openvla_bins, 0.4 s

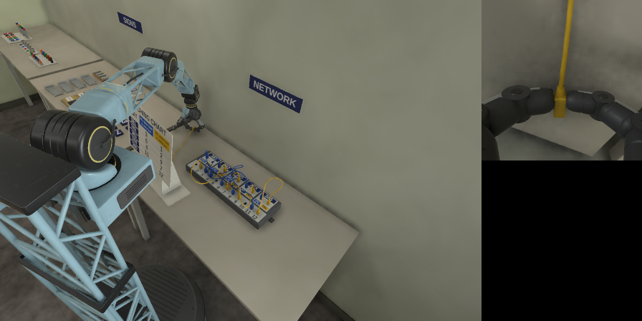R -303 -193 1686, -6 71 70, -95 -25 18, 8, tips 0 -18 157, 30 115 165, 0 13 159, -30 117 163. Base. Camera 1050, 6 -72 -69

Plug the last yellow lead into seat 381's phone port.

128 80 80 133 122 139 0 128 129 128 128 122 132 128 127 128 128 120 133 128 128 128
